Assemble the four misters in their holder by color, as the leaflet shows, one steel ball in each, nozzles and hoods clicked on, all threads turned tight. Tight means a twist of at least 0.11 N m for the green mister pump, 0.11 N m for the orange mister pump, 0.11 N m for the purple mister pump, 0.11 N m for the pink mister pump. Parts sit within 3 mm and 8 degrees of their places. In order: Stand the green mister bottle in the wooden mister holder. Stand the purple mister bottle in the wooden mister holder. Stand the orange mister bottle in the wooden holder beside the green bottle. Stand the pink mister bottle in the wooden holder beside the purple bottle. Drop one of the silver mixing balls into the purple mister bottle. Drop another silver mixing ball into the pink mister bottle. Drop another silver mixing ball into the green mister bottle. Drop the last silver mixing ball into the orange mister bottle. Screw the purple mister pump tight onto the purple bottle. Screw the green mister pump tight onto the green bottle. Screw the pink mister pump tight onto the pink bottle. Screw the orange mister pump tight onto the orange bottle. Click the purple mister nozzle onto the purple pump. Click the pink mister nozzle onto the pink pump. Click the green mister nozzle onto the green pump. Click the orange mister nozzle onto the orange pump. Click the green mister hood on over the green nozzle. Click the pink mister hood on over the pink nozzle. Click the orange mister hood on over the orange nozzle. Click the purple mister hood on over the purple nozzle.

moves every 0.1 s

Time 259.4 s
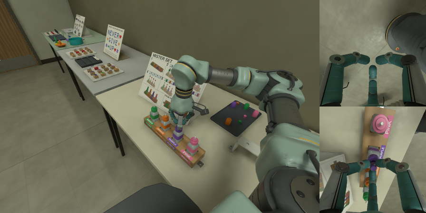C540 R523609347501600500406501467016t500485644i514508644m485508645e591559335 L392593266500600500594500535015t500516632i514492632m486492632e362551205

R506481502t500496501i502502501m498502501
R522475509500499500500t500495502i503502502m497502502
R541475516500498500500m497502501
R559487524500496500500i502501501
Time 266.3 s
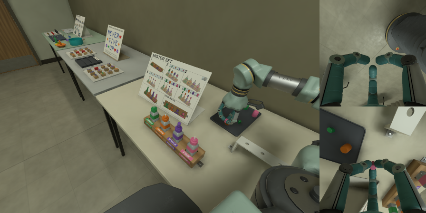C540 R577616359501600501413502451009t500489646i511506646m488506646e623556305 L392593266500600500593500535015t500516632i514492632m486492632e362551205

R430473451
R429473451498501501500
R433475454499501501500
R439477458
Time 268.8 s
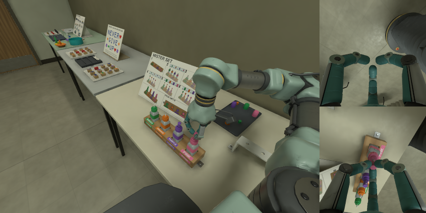C540 R536605331501600500412501453009t500489646i511506646m489507646e605556325 L392593266500600500593500535015t500516632i514492632m486492632e362551205

R501505499
hold
hold
hold
R500507499
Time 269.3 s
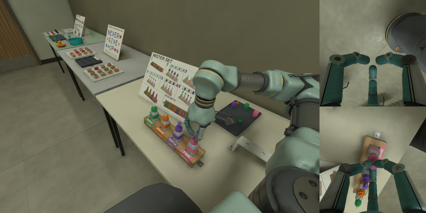C540 R537607331501600500411501454009t500489646i511506646m489507646e606556325 L392593266500600500593500535015t500516632i514492632m486492632e362551206

R500514499
R500520499
R501523499t500516491i479489486m521489486
R502521499t500517490i477487485m522487485
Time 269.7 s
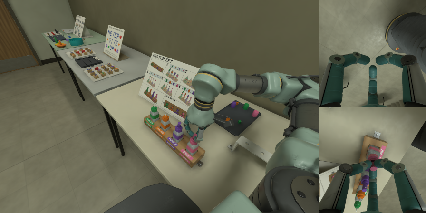C540 R536610332501600500411501454008t500489645i512505645m490506645e606558326 L392593267500600500593500535015t500516632i514492632m486492632e362551206

R502515499t500519489i475487483m523486484
R502503499t500518489i474487482m524488483
R502495499t500514492i478489486m520491488
R502488500t500510495i483492491m515494492
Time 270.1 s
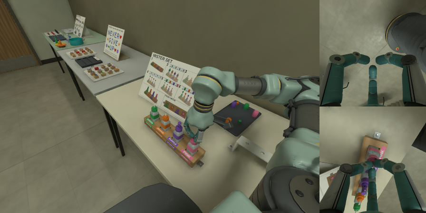C540 R536611331501600500411501454004t500491644i510504645m491503644e606558325 L392593267500600500594500535015t500516632i514492632m486492632e362551206

R502483500t500506497i489495494m509496495
R501483499t500506497i488495494m508497496
Rt500507496i487494493m509496495
Rt500508496i486494492m511495494
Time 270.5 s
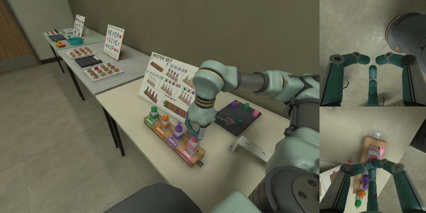C540 R537606331501600499411501454002t500491645i510504645m492503644e606557325 L392593266500600500594500535015t500516632i514492632m486492632e362551205

Rt500509495i485493491m512494493
R500498500
Rt500507496i487494492m509496494
Rt500506497i489495494m508497496
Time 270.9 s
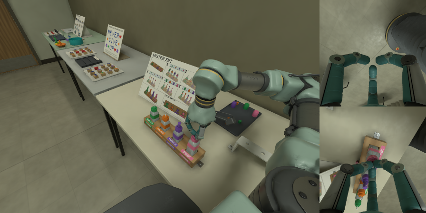C540 R537606331501600499411501454002t500491645i510504645m492503644e605557325 L392593266500600500593500535015t500516632i514492632m486492632e362551205

Rt500505497i490496494m507497496
R500501499t500504498i491497495m506498497
R500506499i495498497m504497497
R500509499t500503498
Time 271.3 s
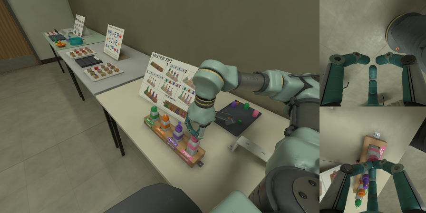C540 R537607331501600500411501454001t500491645i508504644m492503644e605557325 L392593266500600500593500535015t500516632i514492632m486492632e362551205

Ri496498498
Rt500504498i495498498m505497497
Rt500506497i493497496m507496496
Rt500507496i491496495m509495494
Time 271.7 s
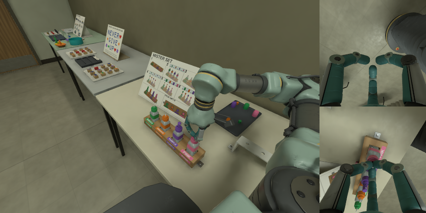C540 R536609331501600500411501454001t500491645i508504644m492503644e605557325 L392593266500600500594500535015t500516632i514492632m486492632e362551205

hold
Rm508495495
Rt500505498i494497497m506496497
Rt500502499i498499499m502499499
Rt500499500i501500500m499500500
Rt500498500i502501500m498501500
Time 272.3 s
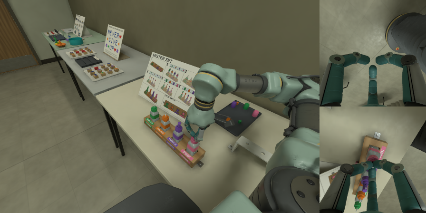C540 R537609331501600500411501454003t500491645i509504645m491503644e606557325 L392593266500600500593500535015t500516632i514492632m486492632e362551205

Rt500497500i503502500m497502500
Rt500496500i504502500m497502500
Rt500492501i506504501m494504501
Rt500492502i506505502m494505502
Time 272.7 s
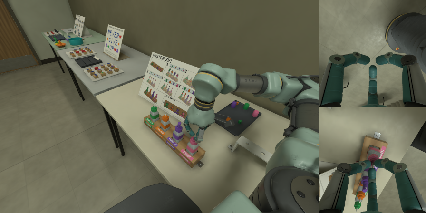C540 R537609331501600500411501454012t500486645i513506645m488506644e606557325 L392593266500600500593500535015t500516632i514492632m486492632e362551205

Rt500494501i505504502m494504502
Rm496503501
Rt500498500m498502501
Ri501501500
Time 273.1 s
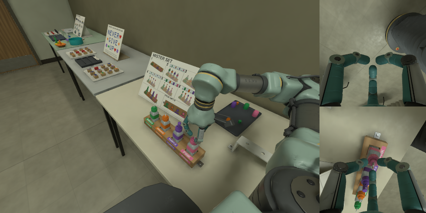C540 R537609331501600500411501454025t500479646i518510647m482510646e606557325 L392593266500600500593500535015t500516632i514492632m486492632e362551205

R501498499
R500493499
R500488499
R500483499
R500482499
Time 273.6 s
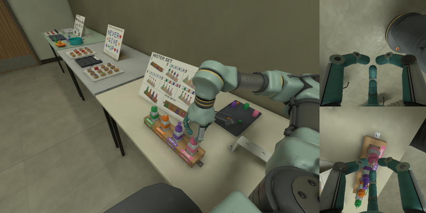C540 R536606331501600500411501454026t500479646i518511646m482511647e605557325 L392593266500600500593500535015t500516632i514492632m486492632e362551205

R500486499
hold
hold
hold
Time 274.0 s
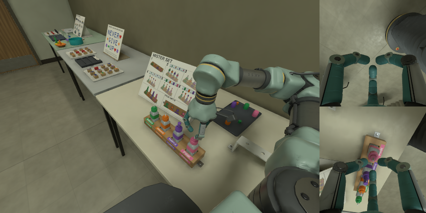C540 R536603331501600500411501454026t500479646i518511646m482511647e605556326 L392593266500600500593500535015t500516632i514492632m486492632e362551205

hold
R506499506499498501500
R514499516498497503500
R526501533496494506500
R532505547494492508500
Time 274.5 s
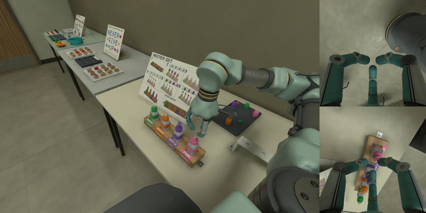C540 R540603335498600498413498451026t500479646i518511646m482511647e609556322 L392593266500600500594500535015t500516632i514492632m486492632e362551205

R524516557493491510500
R508529559493490510500
R490540552494490510500
R478547541495490510500
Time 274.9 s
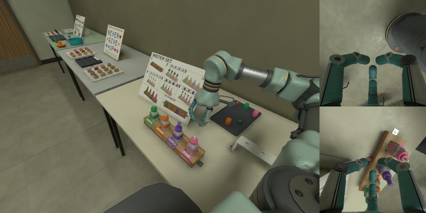C540 R544611354488599488419483443026t500479646i518511646m482511647e609558321 L392593266500600500593500535015t500516632i514492632m486492632e362551205

R476550525496491509500e478516519
R478551511497493508500e481516515
R484543501498495505500
R488534496
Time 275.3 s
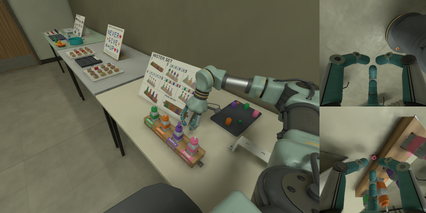C540 R537627360481596482427474437026t500479646i518511646m482511647e603563326 L392593266500600500594500535015t500516632i514492632m486492632e362551205

R493519496
R496509497
hold
hold
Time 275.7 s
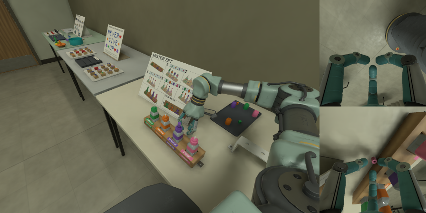C540 R535633359480596482427473437026t500479646i518511646m482511647e602565327 L392593266500600500593500535015t500516632i514492632m486492632e362551205

R500498499
hold
Rt500502501
hold
Rt500502501
Rt500503500
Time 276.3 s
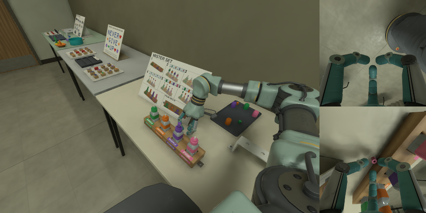C540 R535633359480596482427473437025t500481647i518511646m482511647e602565327 L392593266500600500593500535015t500516632i514492632m486492632e362551205

Rt500504500
Rt500504499
Rt500504499
hold
Rt500501500
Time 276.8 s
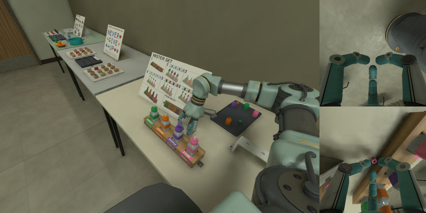C540 R535632359480596482427473437021t500486647i518511646m482511647e602565327 L392593266500600500594500535015t500516632i514492632m486492632e362551205

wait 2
R498503499
R497508498
R496515498
R497519498
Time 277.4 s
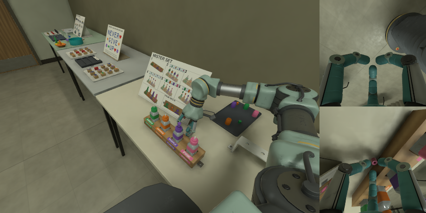C540 R534636359480596482427473437021t500486647i518511646m482511647e602566327 L392593266500600500594500535015t500516632i514492632m486492632e362551205

R498518498
R499513499
R500507499
R500502499
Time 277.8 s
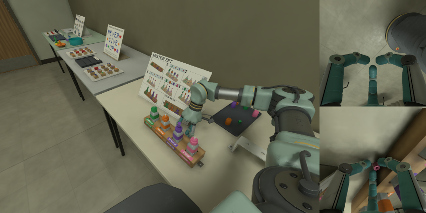C540 R534640359480596482427473437021t500487646i518511646m482510647e601568328 L392593266500600500593500535015t500516632i514492632m486492632e362551205

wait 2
Ri498499500m502499500
Rt500499501
hold
Rt500498501i498499500m502499500
Rt500498501i498499500m502499500
Rt500497501
Ri498499500m502499500
Rt500496501i498499500m502499500
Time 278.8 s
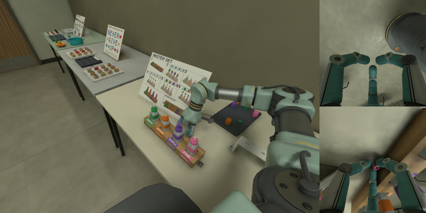C540 R534640359480596482427473437015t500486646i514508647m486508647e601568328 L392593266500600500593500535015t500516632i514492632m486492632e362551205

hold
Ri498499500m502499500
Rt500498501
Rt500499501i498499500m502499500
Rt500500501
Rt500501501m502500500
R502499500i498500500m503500500
R506496501i497500500
R509494503501497499500
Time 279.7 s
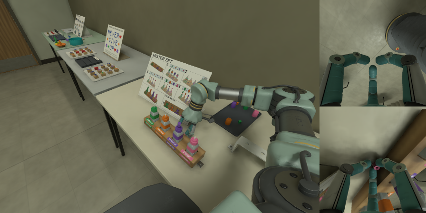C540 R535640359480596482427473437014t500487647i514508648m487508648e601568328 L392593266500600500593500535015t500516632i514492632m486492632e362551205

R511493504503492498500t500499499i498499500m502498500
R511493504505485496500
R512494504508480493500m503498499
R514495504511476491500i497499500m505498498
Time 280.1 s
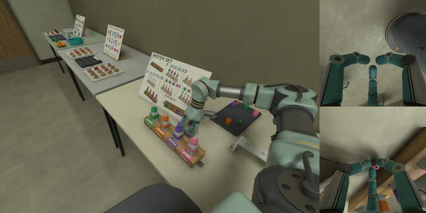C540 R539638361488598485438480424013t500487646i514508648m487507648e601567328 L392593266500600500594500535015t500516632i514492632m486492632e362551205

R516495504515473489500
R520496504519471489500m506499498
R523496503522469489500
R526496502525468491500
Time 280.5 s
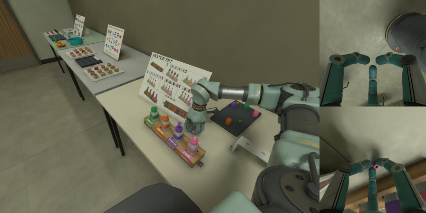C540 R546637363502600504465504407012t500486646i515508650m489506648e604564326 L392593266500600500593500535015t500516632i514492632m486492632e362551205

R528496500527468492500
R530497499529468495500
R531498499530469497500
R531499499530470500500
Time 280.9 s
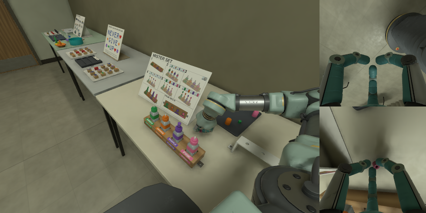C540 R555637364500593536500536407012t500486646i515508650m489505648e614562316 L392593266500600500593500535015t500516632i514492632m486492632e362551205

R531499498529472502500
R526499497523477503500
R518499497516484503500e521491467 Le500500503
R511499498509490502500e512497480
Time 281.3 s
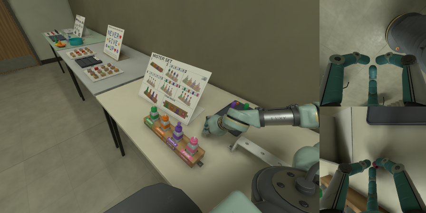C540 R563637365486581557520558421012t500486646i515508650m489505648e625557302 L392593267500600500593500535015t500516632i514492632m486492632e362551206

R508498500506494502500e510506482 Le499501501
R508498500505495501500e510513480 Le499501501
R506499499505496502500e510519478
R505500498505496502500e508520480
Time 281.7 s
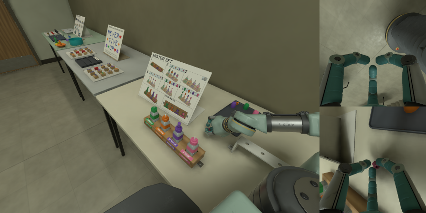C540 R565636365482577561523563426012t500486646i515508650m489505648e629560295 L392593266500600500594500535015t500516632i514492632m486492632e362551206

R504501498505495502500e507519481
R503501499e505515486
R502502499e502512492
R501503499e500510497
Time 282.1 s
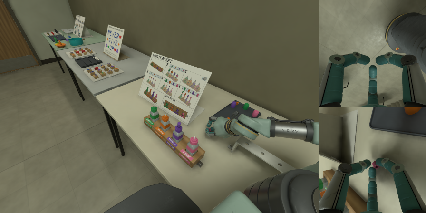C540 R566637365478575563525566430012t500486646i515508650m489505648e630565289 L392593267500600500593500535015t500516632i514492632m486492632e362551206

R500503499e500507499
R500502499
hold
hold
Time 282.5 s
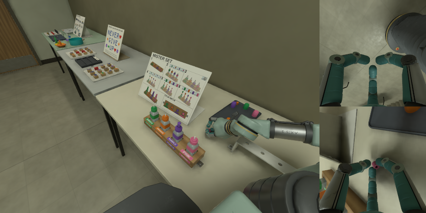C540 R566638365478575563525566430012t500486646i515507650m489505647e631567289 L392593267500600500593500535015t500516632i514492632m486492632e362551206

hold
Rm502500499
Ri498500499m501500499
Ri501500500m500501500
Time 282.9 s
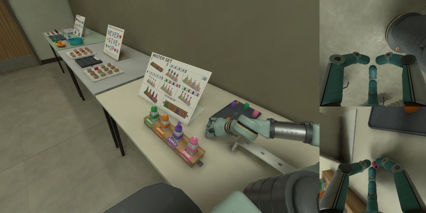C540 R566638365478575562525566429012t500487646i515507650m489505647e631567289 L392593267500600500593500535015t500516632i514492632m486492632e362551206

Rt500498500i502501500m499501500
Rt500496500i502502500m498502500
Rt500495500i503502500m496503500
Rt500491500i507505499m491506500
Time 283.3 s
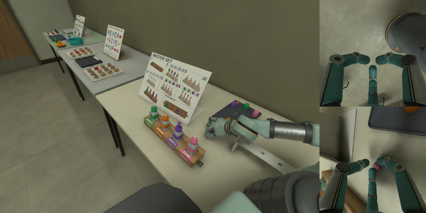C540 R566638365478575562525566429020t500482646i518509650m486507647e631567289 L392593267500600500594500535015t500516632i514492632m486492632e362551206

Rt500494500i505504498
Ri502502498m495504500
Ri499500498
hold
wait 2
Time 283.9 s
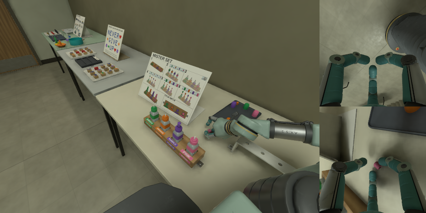C540 R566638365478575562525566429030t500477646i520511647m480512647e631567289 L392593267500600500594500535015t500516632i514492632m486492632e362551206

R501494498497500499500
R501487497491500497500
R501483498484500494500
R499484501477500491500
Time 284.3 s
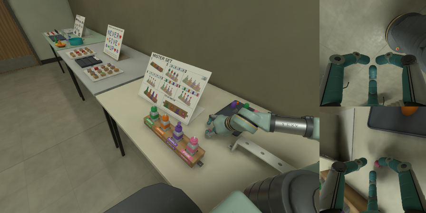C540 R566635364481582554527557423030t500477646i520511647m480512647e630565290 L392593267500600500593500535015t500516632i514492632m486492632e362551206

R498487504470500489500
R496489506465500488500
R495489506463500488500
R495490505464499488500
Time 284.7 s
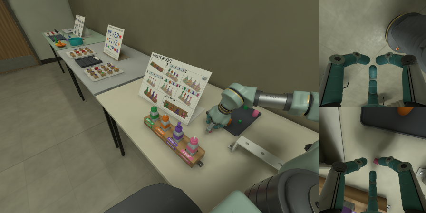C540 R566633366493598520533521408030t500477646i520511647m480512647e623559305 L392593266500600500593500535015t500516632i514492632m486492632e362551206

R496491503472499491500
hold
R499496499
hold
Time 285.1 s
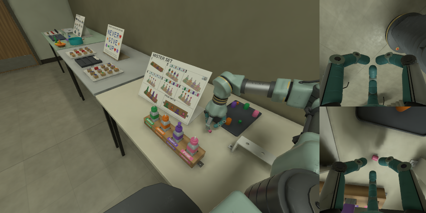C540 R566631365499600500534501406030t500477646i520511647m480512647e615557316 L392593266500600500594500535015t500516632i514492632m486492632e362551205

R500498499500500499500
hold
hold
hold
